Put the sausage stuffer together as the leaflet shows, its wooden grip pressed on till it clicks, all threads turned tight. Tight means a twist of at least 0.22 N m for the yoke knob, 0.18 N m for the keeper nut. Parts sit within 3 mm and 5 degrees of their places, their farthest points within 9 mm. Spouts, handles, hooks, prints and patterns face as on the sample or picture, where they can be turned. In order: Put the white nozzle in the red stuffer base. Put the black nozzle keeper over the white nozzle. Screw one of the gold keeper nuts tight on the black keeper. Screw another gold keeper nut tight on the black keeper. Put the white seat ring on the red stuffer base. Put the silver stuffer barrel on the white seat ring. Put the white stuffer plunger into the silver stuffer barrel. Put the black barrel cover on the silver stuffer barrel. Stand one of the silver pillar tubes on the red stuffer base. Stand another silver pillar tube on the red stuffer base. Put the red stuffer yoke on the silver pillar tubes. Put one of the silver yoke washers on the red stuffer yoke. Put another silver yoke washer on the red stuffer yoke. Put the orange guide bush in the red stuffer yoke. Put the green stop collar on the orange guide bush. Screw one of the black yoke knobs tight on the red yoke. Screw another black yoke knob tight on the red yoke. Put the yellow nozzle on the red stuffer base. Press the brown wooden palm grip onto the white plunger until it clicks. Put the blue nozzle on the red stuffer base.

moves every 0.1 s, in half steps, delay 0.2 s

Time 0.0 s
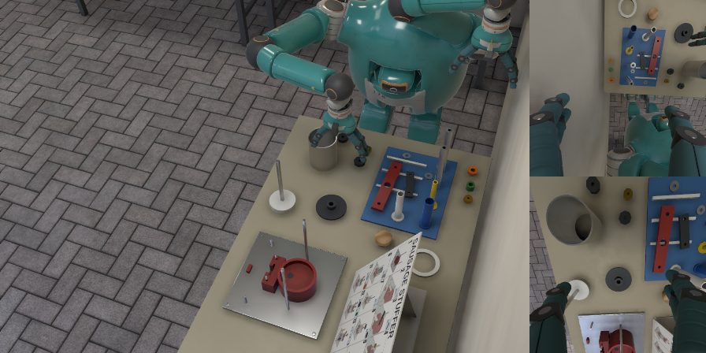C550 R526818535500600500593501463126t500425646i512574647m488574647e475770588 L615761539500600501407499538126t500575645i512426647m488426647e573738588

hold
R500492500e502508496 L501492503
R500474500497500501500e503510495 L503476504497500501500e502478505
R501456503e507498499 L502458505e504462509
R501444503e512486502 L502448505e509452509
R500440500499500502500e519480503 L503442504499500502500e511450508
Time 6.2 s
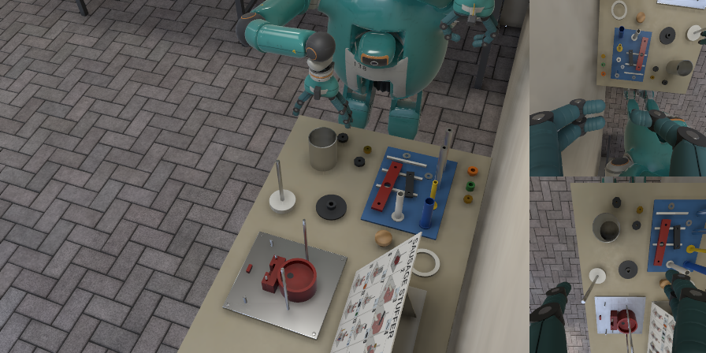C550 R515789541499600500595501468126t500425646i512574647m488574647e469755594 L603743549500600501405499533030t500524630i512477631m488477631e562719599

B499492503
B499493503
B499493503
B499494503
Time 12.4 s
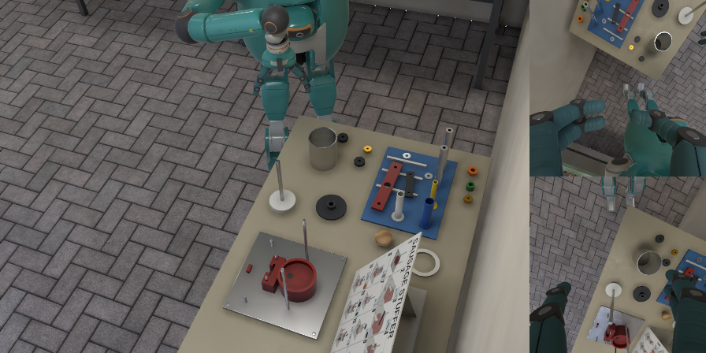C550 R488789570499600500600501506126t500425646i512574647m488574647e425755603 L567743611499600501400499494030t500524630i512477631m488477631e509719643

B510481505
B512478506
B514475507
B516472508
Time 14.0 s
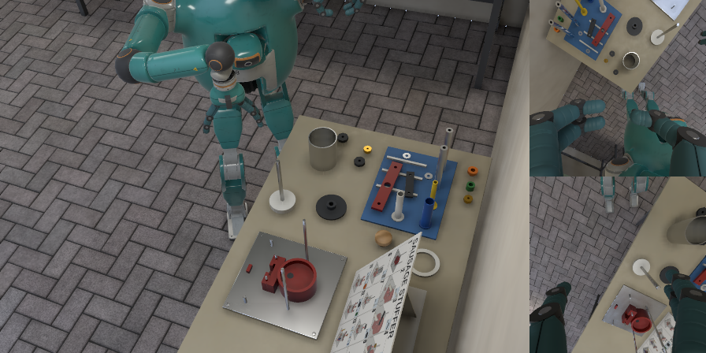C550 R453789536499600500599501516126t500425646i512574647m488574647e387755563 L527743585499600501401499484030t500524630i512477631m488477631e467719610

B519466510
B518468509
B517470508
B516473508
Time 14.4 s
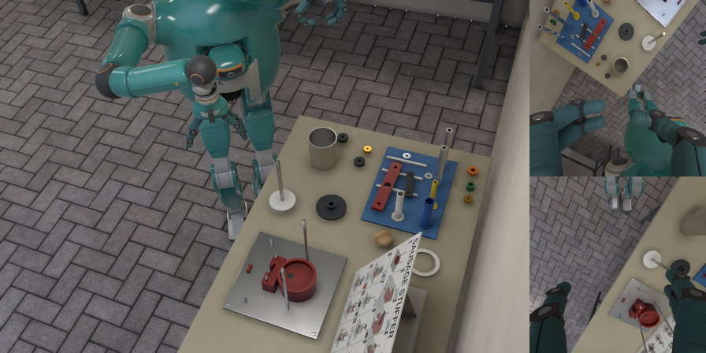C550 R442789525499600500598501519126t500425646i512574647m488574647e376755550 L515743576499600501402499481030t500524630i512477631m488477631e455719600

B514476507
B512478506
B510481505
B509485504
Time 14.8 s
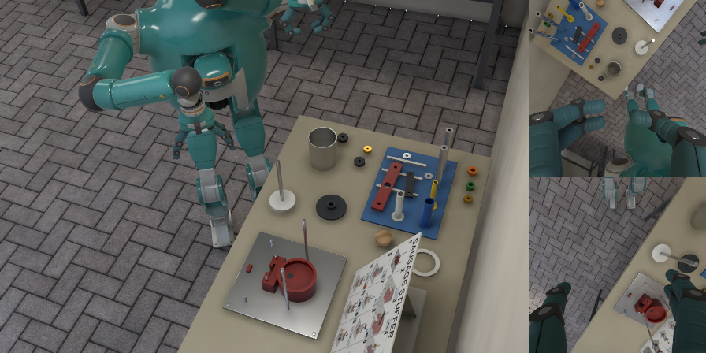C550 R435789516499600500598501521126t500425646i512574647m488574647e368755539 L506743569499600501402499479030t500524630i512477631m488477631e445719591

B507488503
B505492503
B503495502
B502498501
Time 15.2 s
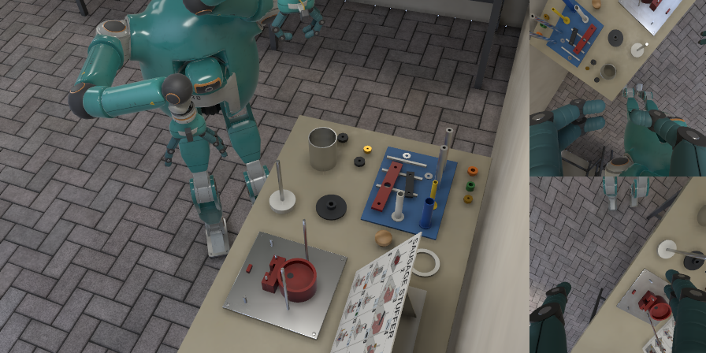C550 R430789511499600500597501522126t500425646i512574647m488574647e363755533 L501743564499600501403499478030t500524630i512477631m488477631e440719586

B508499502
B519499506
B531497510
B542496514
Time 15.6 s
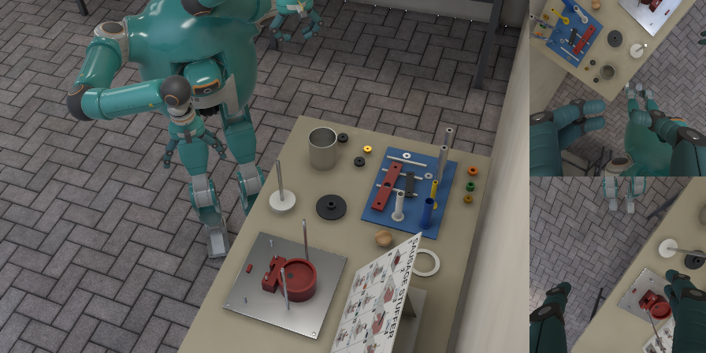C550 R430789510499600500597501523126t500425646i512574647m488574647e363755530 L501742564499600500403499477030t500524630i512477631m488477631e439719584

B550495516
B557495518
B561495520
B564495521
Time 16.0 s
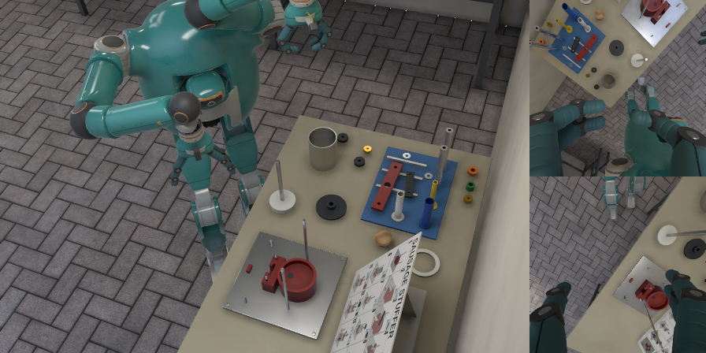C550 R437789493499600500596501527126t500425646i512574647m488574647e370755511 L506743549499600501404499473030t500524630i512477631m488477631e444719568

B565494521
B563494520
B559495519
B553496518
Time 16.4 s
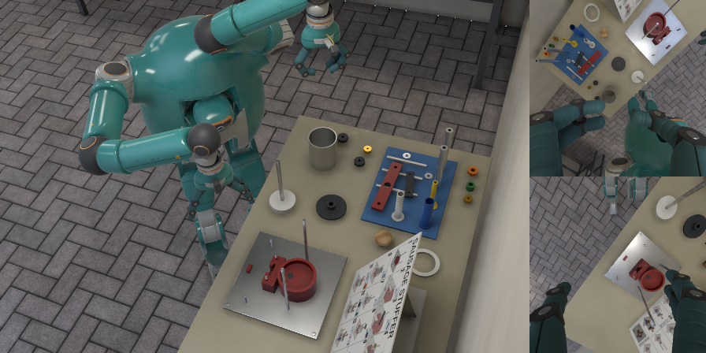C550 R451789466499600500594501533126t500425646i512574647m488574647e382755481 L516743527499600501405499467030t500524630i512477631m488477631e452719542

B546496516
B537496512
B527497508
B516498505
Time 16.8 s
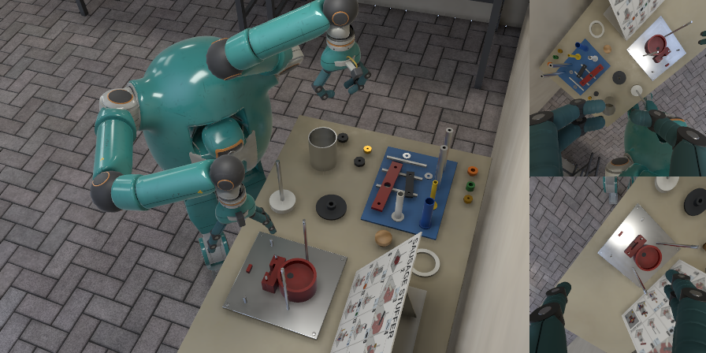C550 R464790444499600500593501538126t500425646i512574647m488574647e394755455 L526743509499600501407499462030t500524630i512477631m488477631e461719520

hold
hold
hold
hold
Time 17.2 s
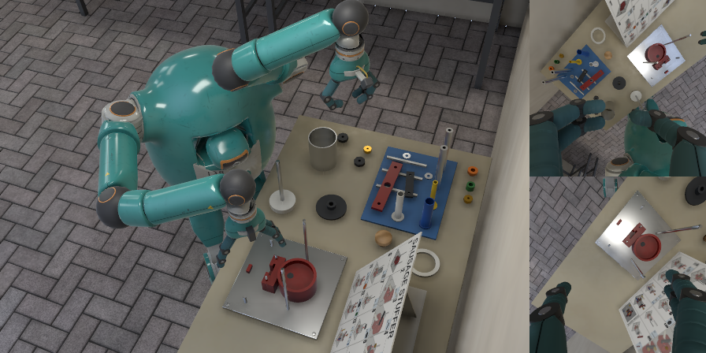C550 R468790437499600500592501540126t500425646i512574647m488574647e398755447 L529743502499600501408499461030t500524630i512477631m488477631e464719513

hold
hold
hold
hold
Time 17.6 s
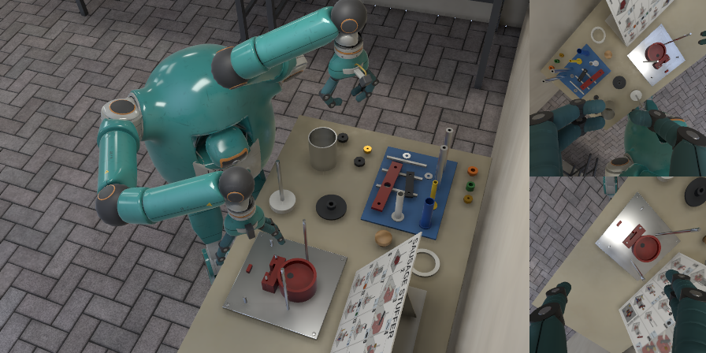C550 R468790438499600500592501540126t500425646i512574647m488574647e398755447 L528743503499600501408499461030t500524630i512477631m488477631e464719513

hold
hold
hold
L502500501500502500500
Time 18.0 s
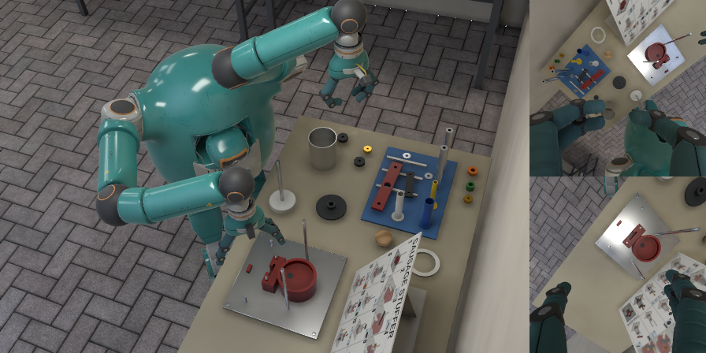C550 R468789438499600500592501540126t500425646i512574647m488574647e398755447 L528743503499600501408499461030t500524630i512477631m488477631e464719513

L504500500499504497500
L507502499500508496500
L510504498499512493500
L514506499500514491500
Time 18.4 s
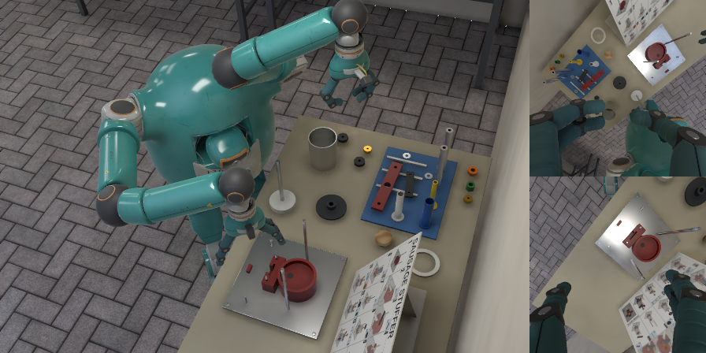C550 R468789438499600500592501540126t500425646i512574647m488574647e398755447 L529743503500600500408500462030t500524630i512477631m488477631e464719513

L519506499501518489500e492496507
L523508499500522487500e491494509
L526508498501526485500e492496507
L529508497502530483500e490498506
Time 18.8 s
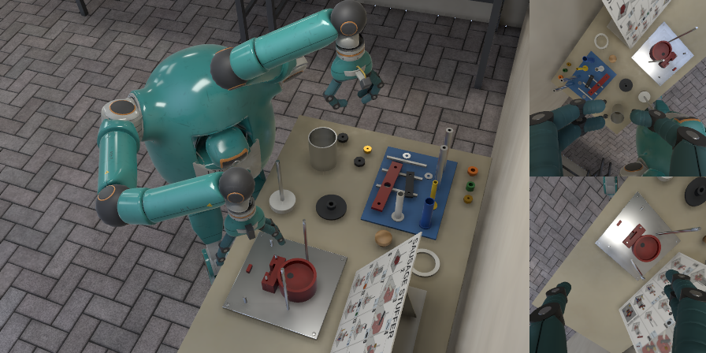C550 R468789437499600500592501540126t500425646i512574647m488574647e398755447 L532744503506600500404506472030t500524630i512477631m488477631e463719513

L531508496503534481500e490498506
L534506495504536480500e486498509
L537506494506538476500e486498509
L539504495509542473500e483498511
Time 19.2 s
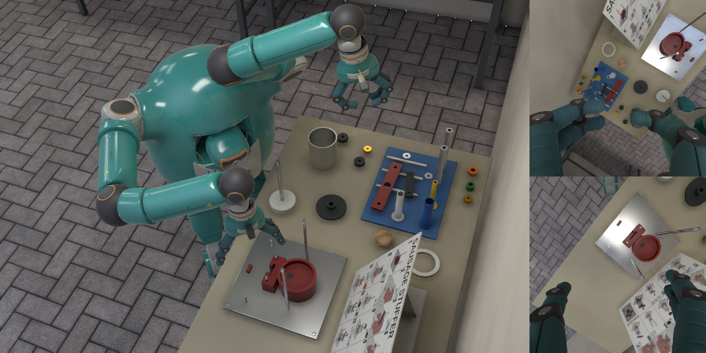C550 R468789438499600500592501540126t500425646i512574647m488574647e398755447 L539746502518598498402518495030t500524630i512477631m488477631e461718515

L541500495510544472500e485496512
L542502493516546470500e484500510
L543496491518548466500e483498511
L541494490520548466500e481500510
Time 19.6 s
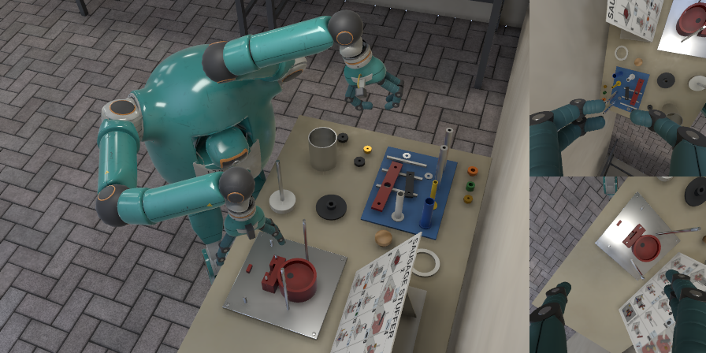C550 R468790438499600500592501540126t500425646i512574647m488574647e398755447 L548747501536593496410535526030t500524630i512477631m488477631e458718517

L541492490526548464500e480500512
L540488489529548461500e479500514
L538484488533550459500e480502512
L535476489537548456500e478500516
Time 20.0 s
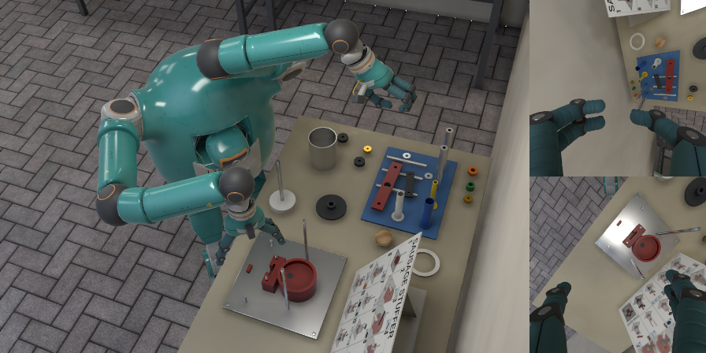C550 R468789438499600500592501540126t500425646i512574647m488574647e398755447 L558745499556582492438548562030t500524630i512477631m488477631e454717520

L533476488542546454500e476502515
L530478486546542452500e478506511
L528480485545534449500e479508509
L524484483544528451500e483512502
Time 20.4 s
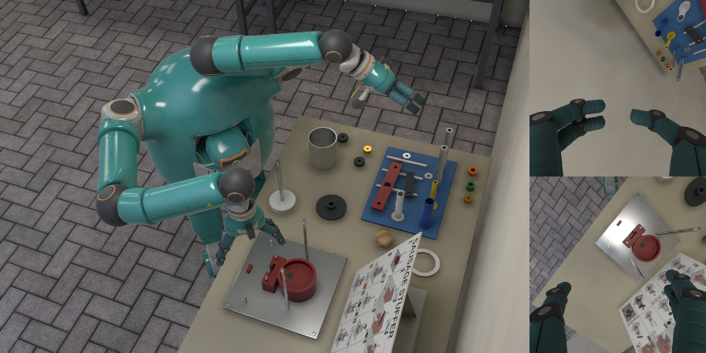C550 R468789438499600500592501540126t500425646i512574647m488574647e398755447 L566741496577563488482540590030t500524630i512477631m488477631e450717523

L519486481546524452500e486516497
L511486474547524450500e485516499
L502486467545524449500e486518497
L494480465531522449500
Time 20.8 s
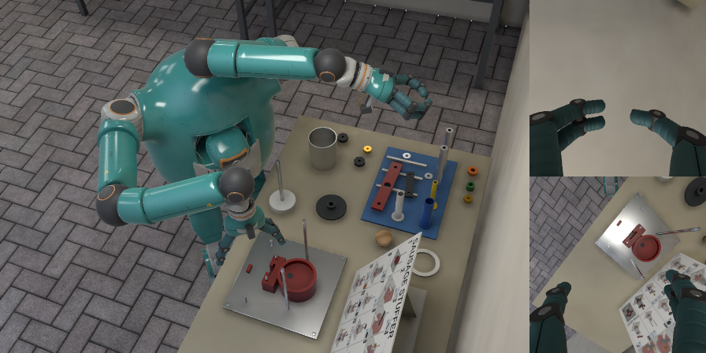C550 R468789438499600500592501540126t500425646i512574647m488574647e398755447 L572736492592536485513507599030t500524630i512477631m488477631e447719524

L486470466501518455500
L482462466465518464500e490514497
L481446467448520466500e497514492
L484434471456518459500e507508486
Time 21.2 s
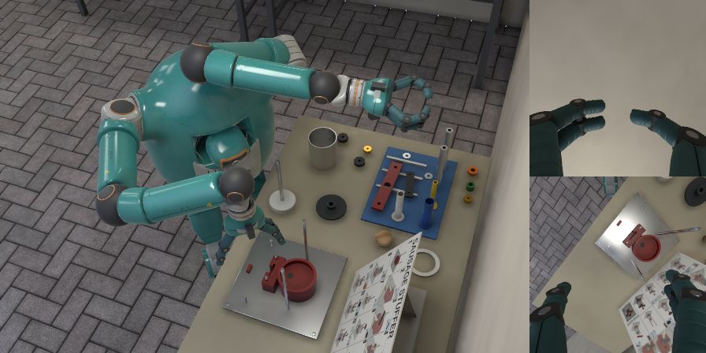C550 R468789438499600500592501540126t500425646i512574647m488574647e398755447 L571731484596504474526480594030t500524630i512477631m488477631e444722524

L488420489469506452500e518510478
L493418510476490447500e524510472
L492426528480476447500e530512468
L492438545483464455500e528510472
